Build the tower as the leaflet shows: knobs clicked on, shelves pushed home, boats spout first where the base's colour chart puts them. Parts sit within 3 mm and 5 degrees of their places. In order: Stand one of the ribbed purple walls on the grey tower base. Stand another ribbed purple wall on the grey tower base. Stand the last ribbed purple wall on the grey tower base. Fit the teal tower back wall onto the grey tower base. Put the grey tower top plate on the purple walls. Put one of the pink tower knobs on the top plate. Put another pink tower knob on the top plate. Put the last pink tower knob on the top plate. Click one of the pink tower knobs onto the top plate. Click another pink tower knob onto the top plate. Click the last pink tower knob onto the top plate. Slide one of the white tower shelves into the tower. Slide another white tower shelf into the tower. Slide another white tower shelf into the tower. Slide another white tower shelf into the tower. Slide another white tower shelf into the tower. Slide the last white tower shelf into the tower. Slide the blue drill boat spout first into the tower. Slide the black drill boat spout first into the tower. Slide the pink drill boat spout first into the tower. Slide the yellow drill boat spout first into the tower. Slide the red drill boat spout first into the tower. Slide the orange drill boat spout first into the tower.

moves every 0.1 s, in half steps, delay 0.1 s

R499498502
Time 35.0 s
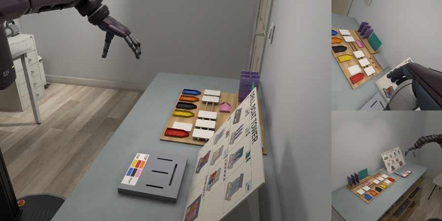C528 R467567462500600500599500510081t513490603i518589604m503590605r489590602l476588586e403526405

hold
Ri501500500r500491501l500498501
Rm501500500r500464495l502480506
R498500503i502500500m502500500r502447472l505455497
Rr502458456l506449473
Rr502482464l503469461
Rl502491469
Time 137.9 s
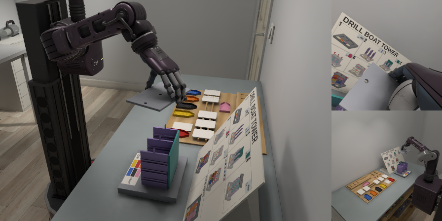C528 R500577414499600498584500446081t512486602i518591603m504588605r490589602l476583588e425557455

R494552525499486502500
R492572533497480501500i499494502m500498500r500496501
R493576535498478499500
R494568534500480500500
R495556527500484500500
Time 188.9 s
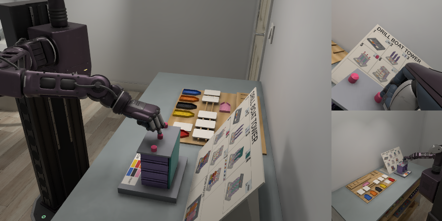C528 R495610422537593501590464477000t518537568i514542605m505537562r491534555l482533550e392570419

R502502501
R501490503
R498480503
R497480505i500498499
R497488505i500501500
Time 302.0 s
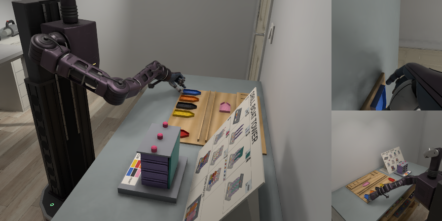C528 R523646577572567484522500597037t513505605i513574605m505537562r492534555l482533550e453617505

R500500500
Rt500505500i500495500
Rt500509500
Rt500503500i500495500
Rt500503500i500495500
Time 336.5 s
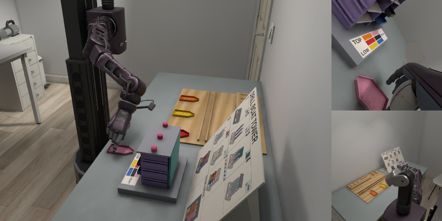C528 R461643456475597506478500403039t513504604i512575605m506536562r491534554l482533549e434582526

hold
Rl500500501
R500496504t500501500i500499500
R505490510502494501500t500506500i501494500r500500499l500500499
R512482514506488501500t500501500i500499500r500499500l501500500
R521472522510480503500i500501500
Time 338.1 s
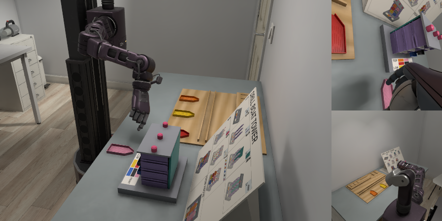C528 R476632474461591512535527410037t513505604i512573605m506536562r491533555l482533550e428576526

R528498543513464501500
R525500543513464501500
R525500543513466501500
R525500543512464500500
R524498545510464499500
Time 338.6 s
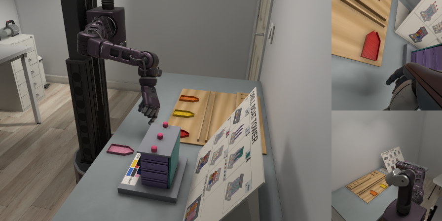C528 R483631485456589509560537430037t513505604i512573605m506536562r491533555l482533550e427576526

R522498544510464499500
R522498544510464499500
R521500546510462499500
R521498546509462496500
R521498546509464496500
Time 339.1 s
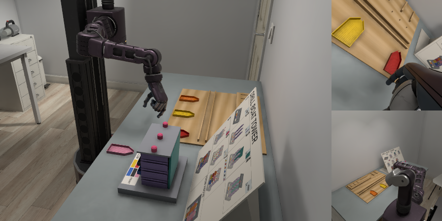C528 R489632496455589502580542457037t513505604i512573605m506536562r491533555l482533550e427576526

R520498547508464495500
R520500547508464495500e496494502
R519498546508464495500
R519498546506462494500
R517498548507464493500
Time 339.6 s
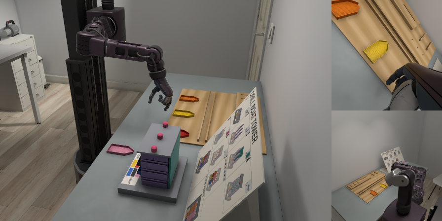C528 R494631507459591493591540489037t513505604i512573605m506536562r491533555l482533550e426575526

R517498548505464491500
R516498547505464491500
R516500547503462490500
R515498549505464489500
R515498549505464489500
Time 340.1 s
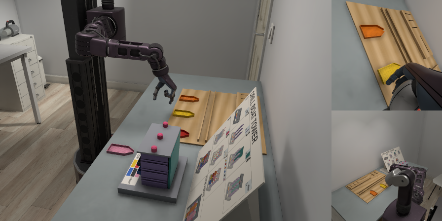C528 R499632519470594485592533521037t513505604i512573605m506536562r491533555l482533550e426576526

R515498549505464489500
R515498549503464488500
R513498548503464488500
R512500549501464487500
R512500549502466485500
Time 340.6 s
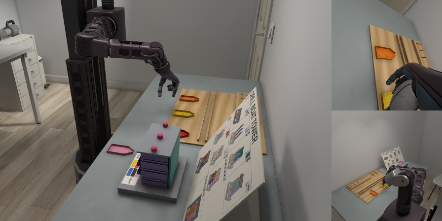C528 R503631531486597480583522551037t513505604i512573605m506536562r491533555l482533550e426577525

R512500549502466485500
R510498548500466484500
R509498550500466481500
R508500549500466481500
R508500549500466481500
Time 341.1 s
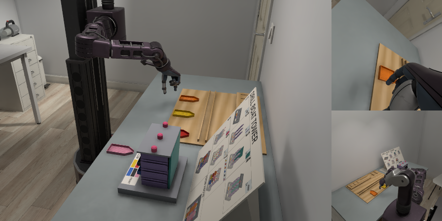C528 R507631543507598480566511575037t513505604i512573605m506536562r491533555l482533550e425578525

R509500547500468481500e502498501
R507500546500470481500e499498502
R506500544500472481500
R503500537499476486500
R502498527500482488500
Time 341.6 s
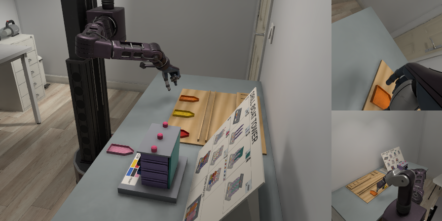C528 R509631555528595484544502590037t513505604i512573605m506536562r491533555l482533550e425578525

R501500517500490493500
R500500507
hold
hold
B500498499
B500493497
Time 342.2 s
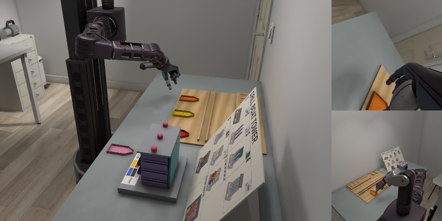C528 R510631558533593486538500593037t513505604i512573605m506536562r491533555l482533550e426578525

B501485493
B501477489
B502469485
B502463482
B502457479
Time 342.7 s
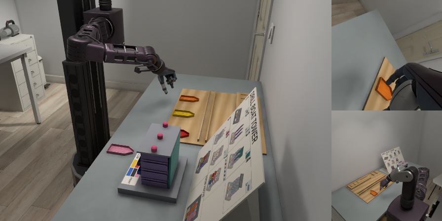C528 R504631543533593485541501591037t513505604i512573605m506536562r491533555l482533550e420578516

B502452476
B502447473
B502443472
B502440470
B502438470
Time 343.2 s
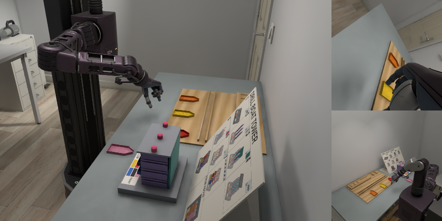C528 R488631508531593481550501587037t513505604i512573605m506536562r491533555l482533550e403578490

B502438470
B502438470
B502441470
B502442471
B501446473
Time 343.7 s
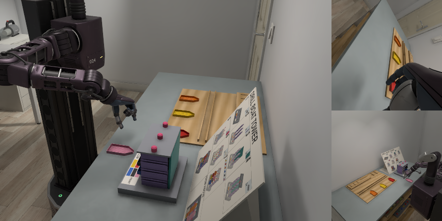C528 R465631469529593478559500580037t513505604i512573605m506536562r491533555l482533550e378578460

B501450476
B502456479
B502462481
B501469484
B501477488
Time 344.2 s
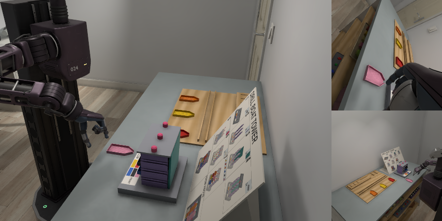C528 R445632441527593476566500575037t513505604i512573605m506536562r491533555l482533550e357578439

B501484492
B501492496
hold
hold
hold
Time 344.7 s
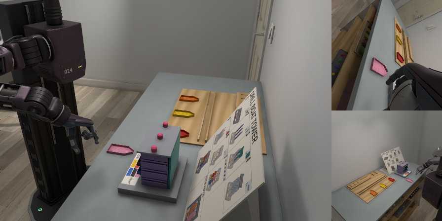C528 R440631435527593475567500574037t513505604i512573605m506536562r491533555l482533550e350578434

hold
R499500502
R505502515497494493500
R508506529493486489500
R509512543492478483500
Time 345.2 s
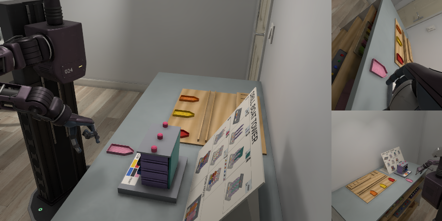C528 R441632437530592475565500576037t513505604i512573605m506536562r491533555l482533550e350579434

R511514551489476479500
R512516549489476479500
R511516544490478482500
R510514534492482486500
R509510527494484487500
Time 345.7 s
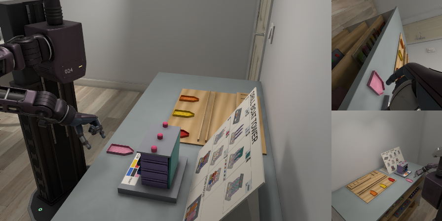C528 R444635448550583475548498588037t513505604i512573605m506536562r491533555l482533550e350581434

R509514527492484486500
R512520531492480483500
R514524534491476480500
R515526533489476479500
R514522527492480483500
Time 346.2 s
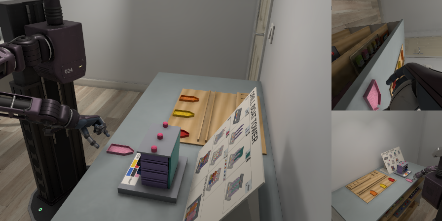C528 R448640456566573480532498595037t513505604i512573605m506536562r491533555l482533550e352583433

R509516520493486489500
R504508512
hold
hold
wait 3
R503498502500498500500
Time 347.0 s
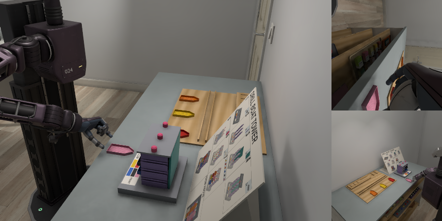C528 R449643459572567483524500597037t513505604i512573605m506536562r491533555l482533550e354586433

hold
R501500503
hold
hold
R506514501500502500500
